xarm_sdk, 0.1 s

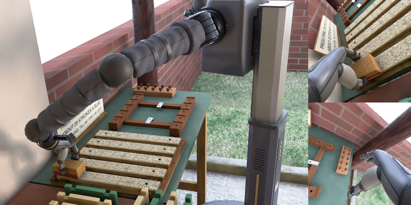R 409 -253 284, 0 0 -100, 100 0 0, 96, tips 15 -12 123, 21 106 124, 4 106 125, -13 107 122, -28 104 102. L 400 561 40, 1 0 -100, -28 96 0, 48, tips 12 -14 124, 24 -77 125, 7 -77 125, -10 -43 56, -22 -42 51. Base. Camera -424 1211 691, 52 -76 -39, -83 -55 -5
right.set_servo_cartesian([409.4, -252.8, 284.1, -179.9, -0.1, 89.9])
right.set_gripper_position(850)
right.move_thumb(14.9, -12.1, 123.1)
right.move_index(21.1, 105.7, 124.2)
right.move_middle(3.9, 106.3, 125.3)
right.move_ring(-12.5, 106.7, 121.6)
right.move_little(-28.2, 104.4, 102.2)
left.set_servo_cartesian([400.0, 561.1, 39.9, -179.9, 0.6, -163.6])
left.set_gripper_position(422)
left.move_thumb(11.8, -14.4, 123.8)
left.move_index(23.8, -76.7, 125.1)
left.move_middle(7.1, -77.5, 124.7)
left.move_ring(-9.9, -43.4, 55.7)
left.move_little(-21.8, -42.0, 50.8)
base.move(0.0, 0.0, 0.0)

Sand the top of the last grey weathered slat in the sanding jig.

right.set_servo_cartesian([408.5, -251.5, 284.8, -180.0, 0.0, 89.9])
left.set_servo_cartesian([336.9, 543.3, 32.8, -180.1, 0.1, -163.8])
left.set_gripper_position(287)
left.move_thumb(18.9, -59.2, 109.0)
left.move_index(21.7, -55.1, 120.1)
left.move_middle(5.9, -55.1, 117.8)
left.move_ring(-10.0, -42.7, 55.9)
left.move_little(-21.4, -41.6, 51.2)
